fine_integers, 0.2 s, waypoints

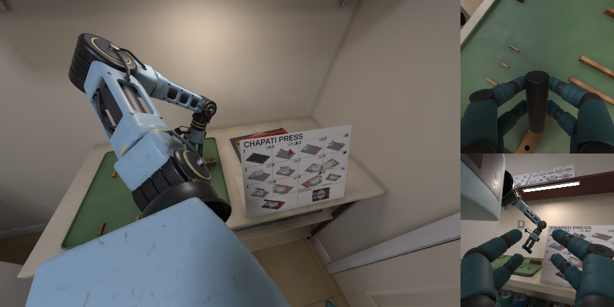R 244 -41 970, -7 86 50, 100 5 6, 36, tips 19 -26 131, 19 26 131, -19 26 131, -19 -27 131. L 128 548 936, -51 -15 -85, -26 97 -1, 16, tips 18 16 129, 19 -16 130, -19 -17 130, -19 17 130. Base. Head 63 46. Camera 88 73 1411, 32 62 -72, 89 -45 0
24394,-4061,97021,-7483,-8662,-13987,3631,1870,-2625,13107,1857,2626,13076,-1857,2649,13081,-1857,-2710,13081,12766,54806,93593,3347,-25683,1100,1586,1814,1589,12945,1857,-1617,12991,-1857,-1667,13015,-1857,1683,13032,0,0,0,11008,7984

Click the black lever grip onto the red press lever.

24400,-4055,97009,-7477,-8663,-13990,3674,1870,-2616,13107,1857,2633,13070,-1857,2641,13087,-1857,-2716,13075,19325,56972,94614,1546,-28045,365,124,1818,-23,12266,1857,878,11791,-1857,908,11686,-1857,-980,11729,5,0,2,11006,7984
